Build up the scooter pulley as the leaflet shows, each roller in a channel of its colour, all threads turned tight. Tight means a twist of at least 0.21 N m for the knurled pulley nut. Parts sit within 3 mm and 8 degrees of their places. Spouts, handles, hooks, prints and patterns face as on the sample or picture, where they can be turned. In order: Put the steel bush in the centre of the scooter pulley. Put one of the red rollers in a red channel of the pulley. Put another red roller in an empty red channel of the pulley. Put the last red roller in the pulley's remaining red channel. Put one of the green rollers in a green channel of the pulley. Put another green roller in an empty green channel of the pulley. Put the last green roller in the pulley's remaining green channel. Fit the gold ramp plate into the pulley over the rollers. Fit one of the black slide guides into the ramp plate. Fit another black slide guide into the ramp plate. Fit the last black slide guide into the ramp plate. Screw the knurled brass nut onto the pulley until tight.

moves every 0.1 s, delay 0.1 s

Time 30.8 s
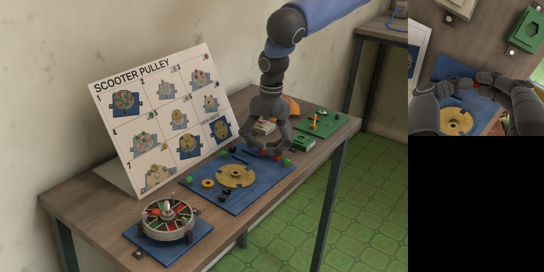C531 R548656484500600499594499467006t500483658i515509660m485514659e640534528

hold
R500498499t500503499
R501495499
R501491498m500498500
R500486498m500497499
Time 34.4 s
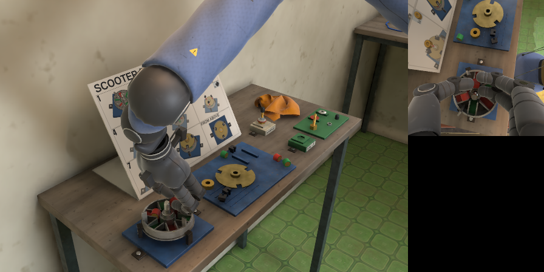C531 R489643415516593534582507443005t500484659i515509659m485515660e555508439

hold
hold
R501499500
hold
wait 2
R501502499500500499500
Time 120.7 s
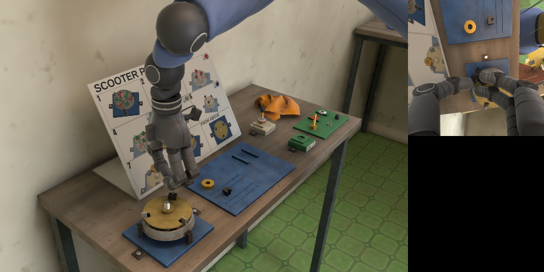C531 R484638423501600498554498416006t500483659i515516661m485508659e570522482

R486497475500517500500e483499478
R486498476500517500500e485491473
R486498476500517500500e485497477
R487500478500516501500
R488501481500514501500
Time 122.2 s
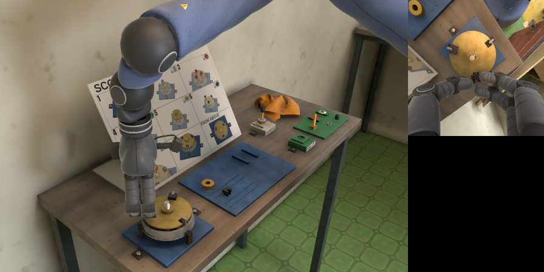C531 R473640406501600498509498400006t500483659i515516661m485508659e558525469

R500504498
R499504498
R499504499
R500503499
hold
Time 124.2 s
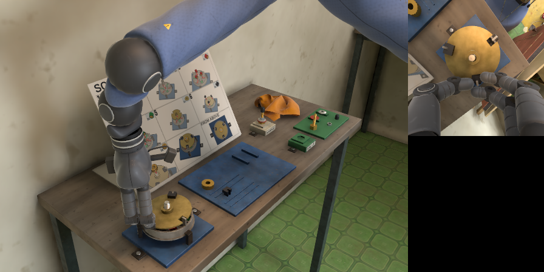C531 R472647406509600500508499400002t500484659i515517660m485501656e554525462

R502496499498500505500e509495511
R502494499498500506500
R501495499499500504500t500511495i500485493m500499500
R501497498
hold
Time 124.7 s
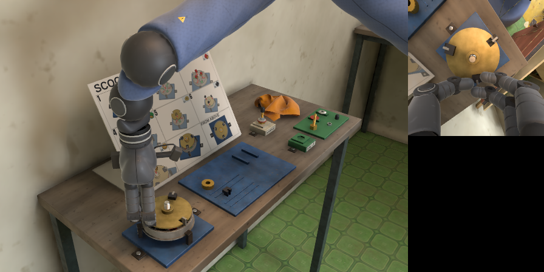C531 R473645406502600498509498400002t500485659i515517661m485501656e558523466

hold
Rt500508495i500488494m500499500
Rt500503498i500496498m500499500
Rt500499500i500501500m500501500
Rt500498500i500502500m500503500
Rt500496500i500504500m500505500
Rt500495500i500505500m500505500
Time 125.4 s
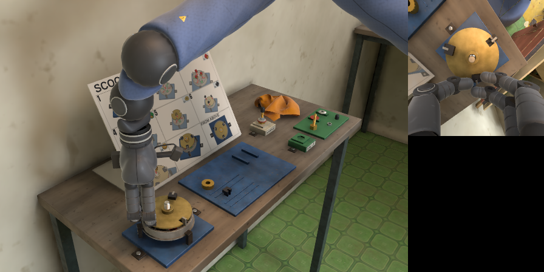C531 R473645406502600498509498400006t500482659i515519662m485502656e558523466

Rt500494499i500504499m500514502
Rt500498499i500500499m500514503
Rm500512503
Ri500498499m500506502
hold
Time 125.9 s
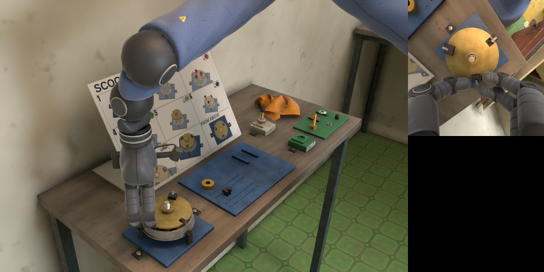C531 R473645406502600498509498400018t500478658i515520660m485518659e558523466

hold
R500498499m500501501
hold
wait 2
R501491499
R501483499500499500500
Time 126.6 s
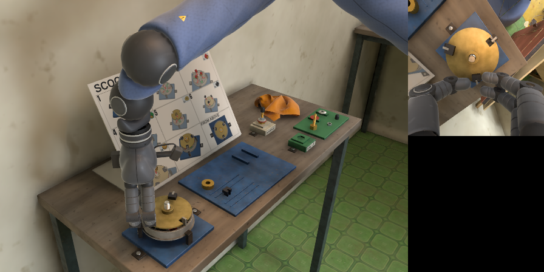C531 R473645406502600498509498400019t500479658i515520660m485519660e558522466

R503482501500493501500
R505486503500487501500t500499500i500501500m500501500
R505490505500484500500
R505494506500483500500m500501500
R506496506500483500500
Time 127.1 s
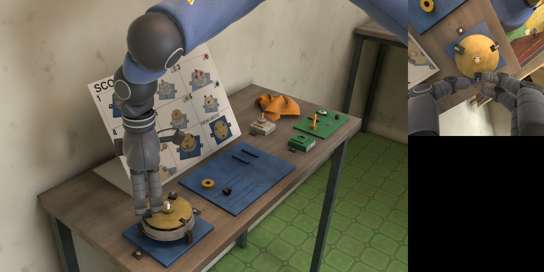C531 R474638408501600498528498404020t500478658i515521660m485520660e563517467

R506496505500483500500e507491500
R506497505500483500500e506491499
R506498505500483500500
R506499506500483500500
R506499506500482500500
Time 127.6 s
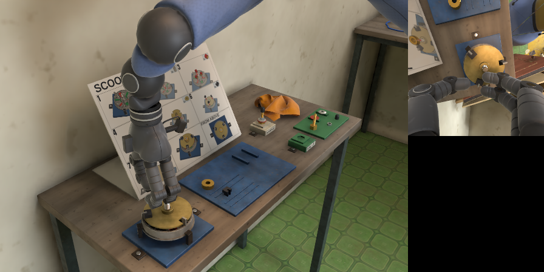C531 R478637411501600498558497418020t500478658i515521660m485520660e567512468

R506498505500482500500
R506499505500483501500
R506500505500483501500
R506500505500483500500e505493498
R506500505501483500500
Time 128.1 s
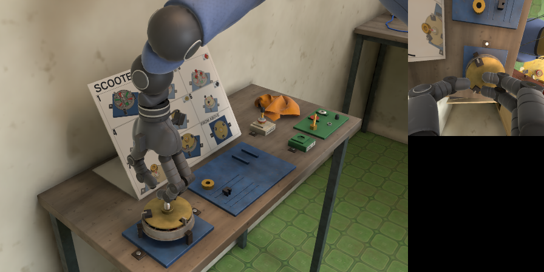C531 R481637415501600498581498442020t500478658i515521660m485520660e571508468

R506500505501483500500
R506501505500482500500
R506501506500482500500
R506502506500483500500
R506502505500483500500
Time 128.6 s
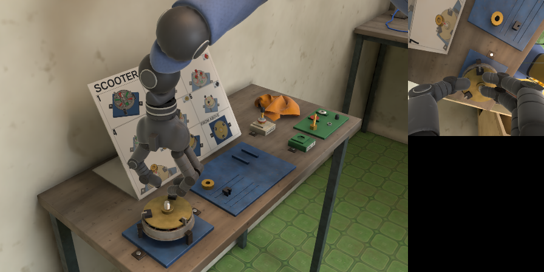C531 R484638419501600498596499472020t500478658i515521660m485520660e574504468

R505503504500484500500
R505504504500487501500
R504504503500490501500e502499500
R502504502500493500500
hold
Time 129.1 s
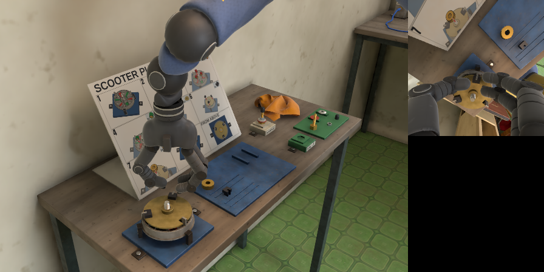C531 R486640421500600498600500497020t500478658i515521660m485520660e576503468

hold
hold
R501503498501500500500
R501507498
R500509498502500500500
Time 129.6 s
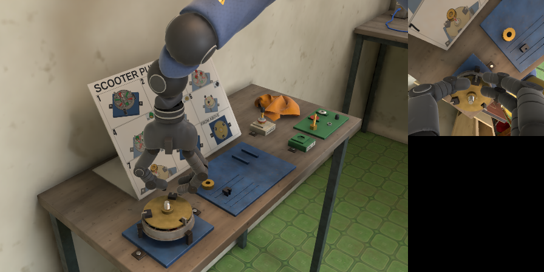C531 R487643421501600499600499499020t500478658i515521660m485520660e575504468

R500508498
R501504498
hold
hold
Rt500505500i500496500m500496500
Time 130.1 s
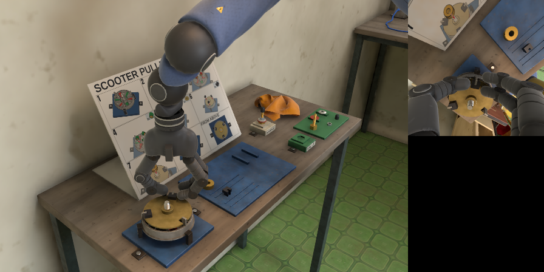C531 R487645421501600500600499499020t500478658i515521660m485520660e573505468

Ri500495500m500495500
Rt500505500i500495500m500495500
Rt500503500i500495500m500495500
Rt500498500i500495500m500495500
Ri500495500m500500499
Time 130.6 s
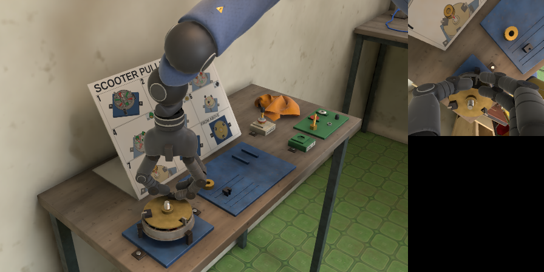C531 R487645421501600500600499499010t500482659i515514660m485515661e573505468

Ri500495500
Ri500495500
Rt500502500i500500499m500498500
Rt500504499i500499499m500496500
Rt500506500i500498500m500495500
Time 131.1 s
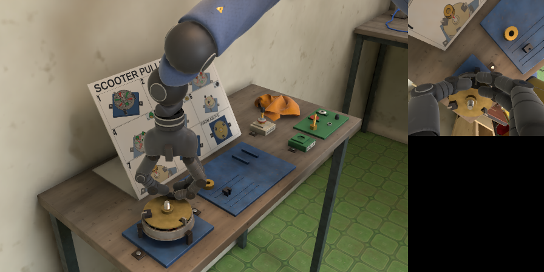C531 R487645421501600500600499499008t500481659i515509660m485514660e573505468

Rt500502499i500499500m500499499
Rt500503498i500499499m500497497
Rt500504497i500499499m500496497
hold
Ri500498499m500495498
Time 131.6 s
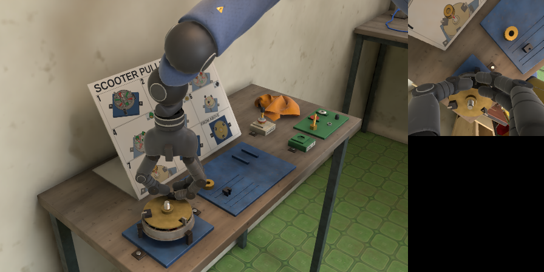C531 R487645421501600500600499499007t500482659i515507659m485515660e573505468

hold
Ri500499500
hold
Rt500505498i500499500m500494498
R500498499499500501500t500508496i500496498m500491496
R501496498498500501500t500511494i500494497m500489494
R500497499
R499500499498500500500t500512493i500496498m500487493
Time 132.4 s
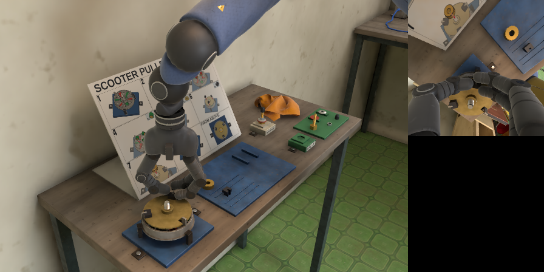C531 R487644421500600498600500499003t500483659i515502657m485516661e574505469

R500502499t500512494
R501502499m500486493
R501502499499500500500i500499500m500485493
R501504499498500501500
R501505499498500501500
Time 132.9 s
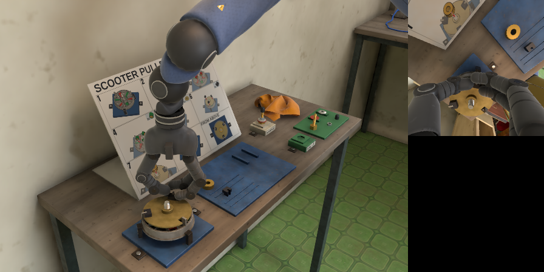C531 R486645421499600495600500498001t500484659i515499656m485516661e575507472

R501506499498500500500
R501507499498500500500
R501507499
R501502499501500500500
R501498498504500499500
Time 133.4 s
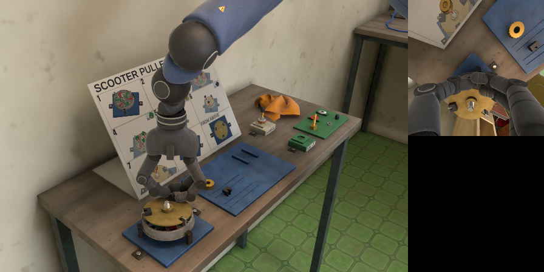C531 R486647421498600492600501498001t500484659i515499656m485516661e575509475

R501496498506500499500
R501494497506500499500
R501495498504500499500
hold
hold
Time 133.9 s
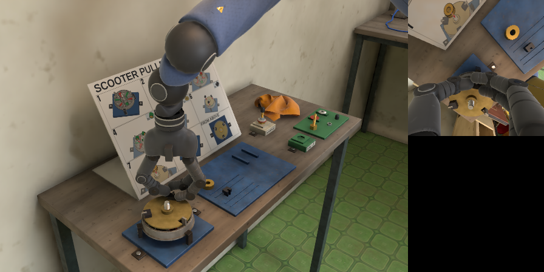C531 R486645421500600500600500498001t500484660i515499656m485516662e573505468

Rt500508495m500489494
Rt500503498m500496498
Rt500499500i500501500m500501500
Rt500498500i500502500m500502500
Rt500496500i500504500m500504500
Rt500495500i500505500m500505500
Rt500494499i500516502m500505499
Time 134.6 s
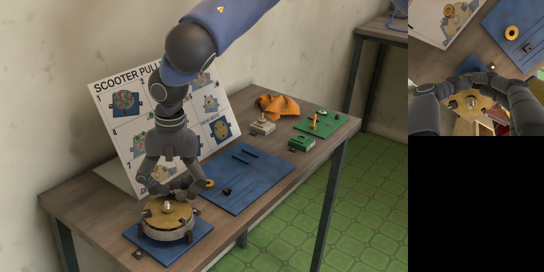C531 R487645421500600500600500498007t500481660i515502656m485519662e573505468

Rt500498499i500515503m500501498
R500498498t500500499i500513503
Rm500498500
Rt500501500i500503502m500499500
Rm500499500
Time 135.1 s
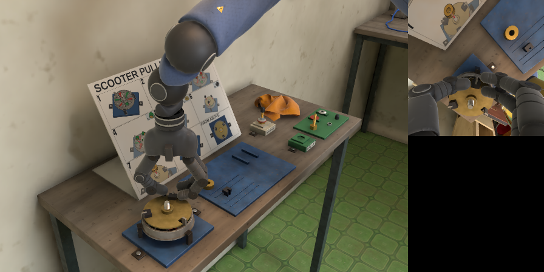C531 R487645421500600500600500498019t500478659i515519660m485520660e573505468

Ri500501501
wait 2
R500490499
R502484500501498500500t500499500i500502500m500501500e507490496
R512487505501493500500e513488501
R523495510500487500500e517490509
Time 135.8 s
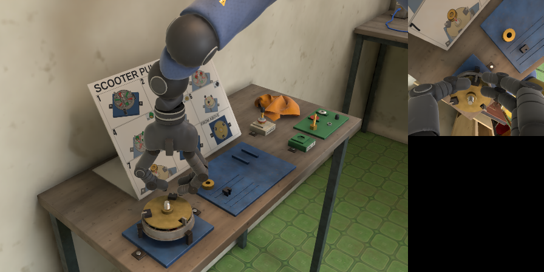C531 R489641422500600501600500503020t500478659i515521660m485521660e577501468

R529501514500484500500
R530505514500483500500
R530508514500482499500
R530510514500482499500
R530511514500482499500e516497512
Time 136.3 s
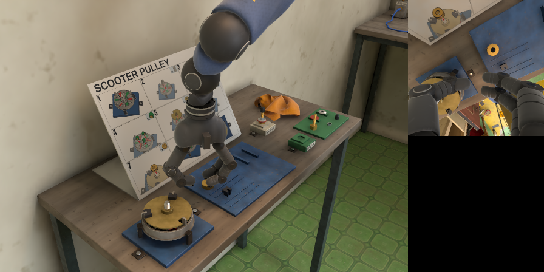C531 R505644430500600500594500535021t500478659i515521660m485521660e588498476

R530511514500483500500e517498514
R527510512500484500500e514510525
R525511511501486499500e511516529
R518511509500490499500e506512518
R510509504500494500500e502506508
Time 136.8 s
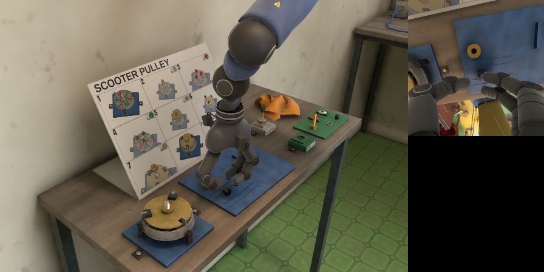C531 R519651438500600500580501559021t500478659i515521660m485521660e596501486

R505504500501497500500e500504503
R502501499e499503501
hold
hold
R500503500500501499500
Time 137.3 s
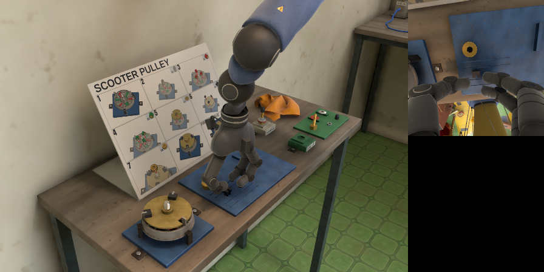C531 R520652438500600500579500562021t500478659i515521660m485521660e596501486

R500507500
R499509499499501499500
R499508499t500505500i500496500m500495500
R500506499t500506500i500495500
R501503498i500495500m500495500
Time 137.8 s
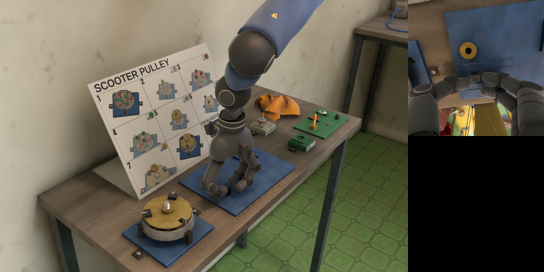C531 R520657438501600499580500560014t500481659i515518660m485518660e593505488

Rt500503500i500495500m500494500
Rt500503500i500495500m500495500
R500499499t500498500i500500499m500494500
Ri500500499m500494499
Rt500501499i500498499m500499499
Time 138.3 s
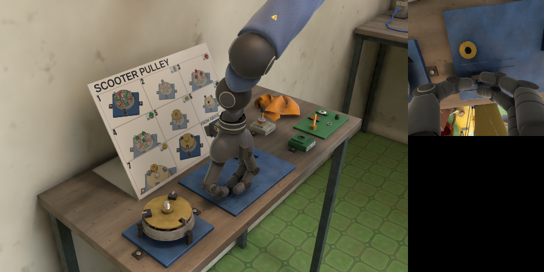C531 R520657438501600499580500560009t500482659i515516660m485510660e593505488

Rt500503498i500497499m500500499
Rt500504498
Ri500497499
R500496499t500503499
R500492499
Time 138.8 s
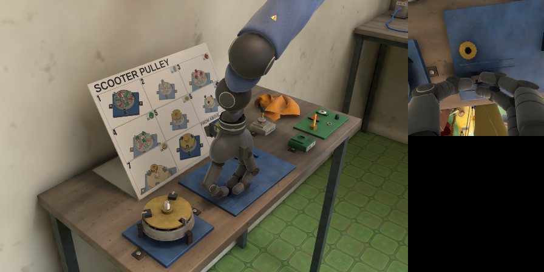C531 R520657438501600499580500560007t500483659i515516661m485510659e593505488

R501488498
R501486498
R500490499
hold
hold
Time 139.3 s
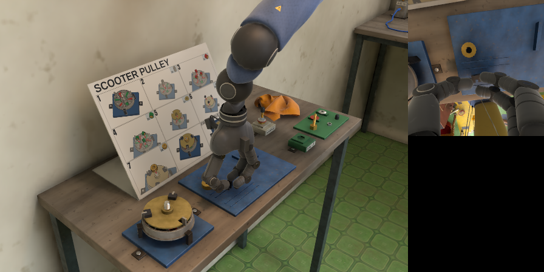C531 R520652438501600499580500560007t500483659i515516661m485510659e596502487

hold
R497494493e496496494
R492489486
R484486475501501500500
R478485467
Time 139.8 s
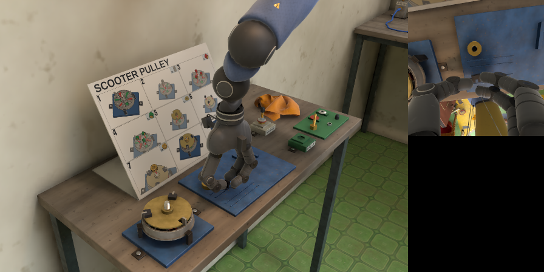C531 R516649433501600500580499560007t500483659i515516661m485510659e592500483

R474483462501501500500e477496472
R473484460501502500500e477495469
R473485458e476497469
R473486459500501501500e476500471
R474488462500502501500e478501473
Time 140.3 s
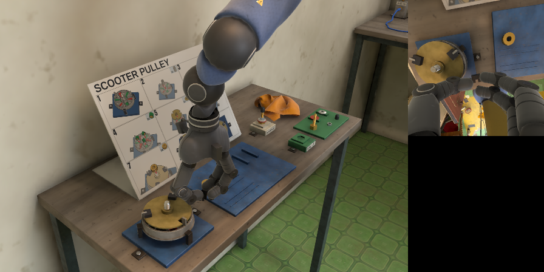C531 R501641412501600501581498558007t500483659i515516661m485510659e580497465

R478492467
R484497475
R490500484
R495501492
R499500497
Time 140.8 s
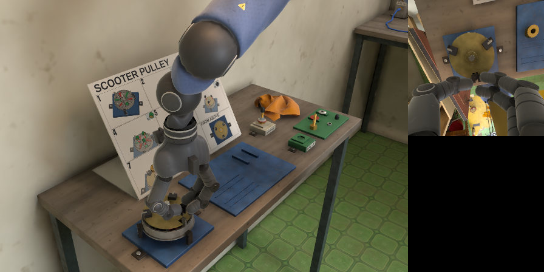C531 R493639401501600501582498557007t500483659i515516661m485510659e572499457

Rt500502499i500496498
hold
R501499498501501500500
R501501498
R501503498
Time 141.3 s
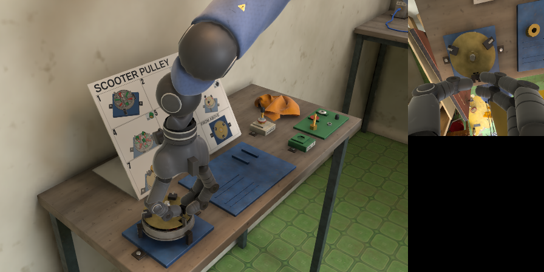C531 R493640400501600502583498556007t500483659i515516661m485510659e572499456

R501504499500500499500
R500504499
R500504498
R501504498
R501504498
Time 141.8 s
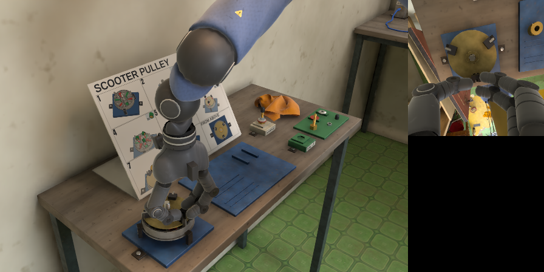C531 R493642400502600501583498556007t500483659i515516661m485510659e570500457

R501503498
hold
hold
hold
R500501498501500501500t500505498i500494497m500498499
R499502498501499502500t500508496i500491495m500495497
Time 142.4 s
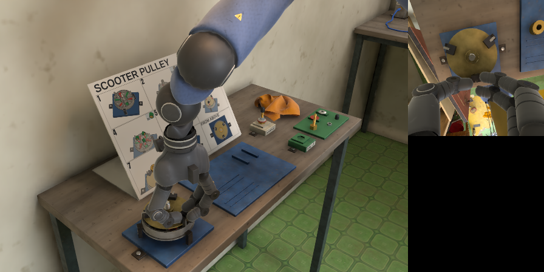C531 R493643400502600502583498556007t500483659i515516660m485510659e570501457

R500502499501499502500t500511494i500489494m500493496
R501502500501500502500i500488494
R500503499i500487494
R500503498501500500500
R500504498501500500500t500510495i500486493m500499500
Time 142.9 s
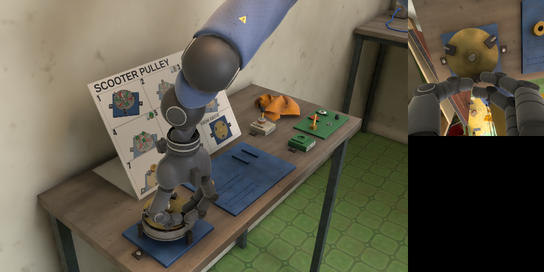C531 R493645400499600503582499557003t500484659i515517661m485503656e569501456

R501505499501500501500
R501506499502500502500
R501506499502500502500
R501505498502500502500
R501504499
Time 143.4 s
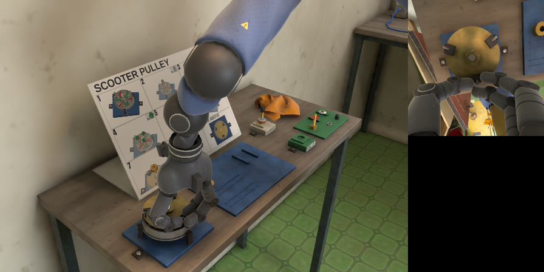C531 R493647400496600506582500557003t500484659i515517661m485502656e569501454

R500501499499500499500
R500498499497500497500
R500496500496500496500
R500494500496500495500
hold
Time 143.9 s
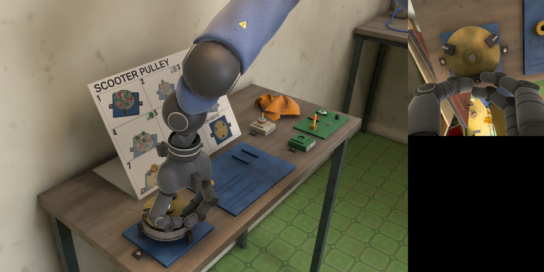C531 R493646400499600503582499557003t500484659i515517661m485502656e569502457

R500497499
R500498499
hold
hold
Rt500507496i500489494
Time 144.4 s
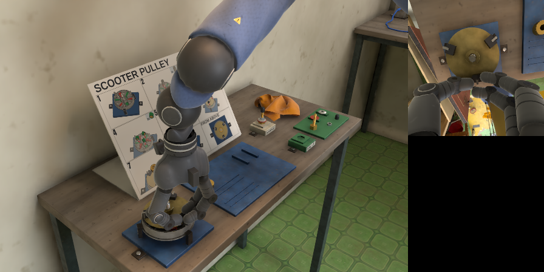C531 R493645400501600501582498557003t500485659i515517661m485502656e569502458

Rt500502499i500496498
Rt500499500i500501500m500501500
Rt500498500i500502500m500502500
Rt500496500i500504500m500504500
Rt500495500i500505500m500505500
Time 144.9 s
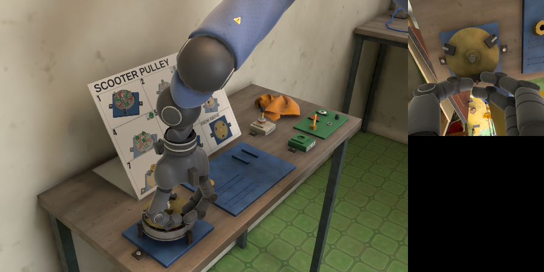C531 R493645400501600501582498557005t500483659i515518661m485503656e569502458

Rm500513503
Ri500500499m500512503
Rt500499499i500498499m500510503
Rm500505502
Rm500503502
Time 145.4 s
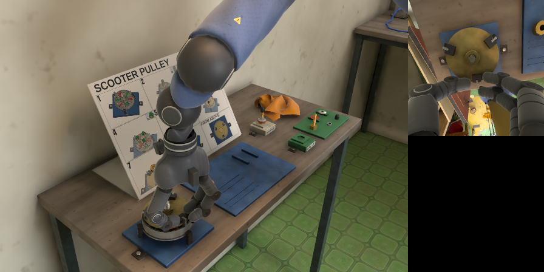C531 R493645400501600501582498557018t500479659i515521660m485517659e569502458

hold
hold
hold
R500490498e503495497
R501482501500499500500t500496500i500504500m500505500e508490498
R505484513500493500500t500494500i500506500m500507500e513490505
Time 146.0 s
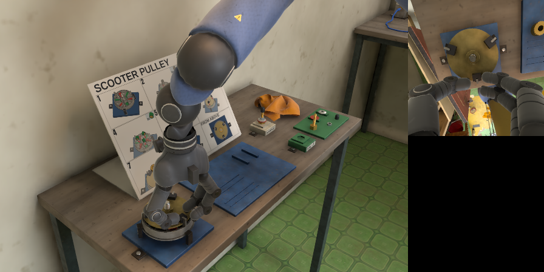C531 R493641401501600501582498557020t500478658i515520660m485520660e571499457

R508491525500487500500i500505500e517492513
R510497533499484500500m500503500e518494517
R510502535500482499500
R510504535500482499500
R510506534500482500500
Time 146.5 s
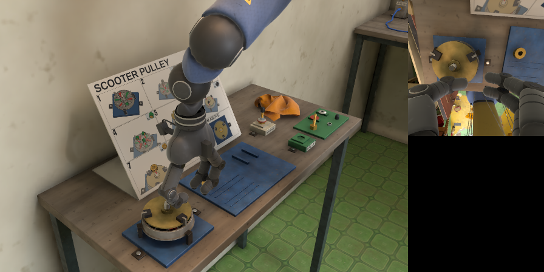C531 R498641418501600501561499579030t500473658i515525660m485526660e581495465

R510507534500482500500
R511508534500482500500
R511510534500482500500e512511527
R510511534500482500500e510523539
R509513532500484500500e508526538
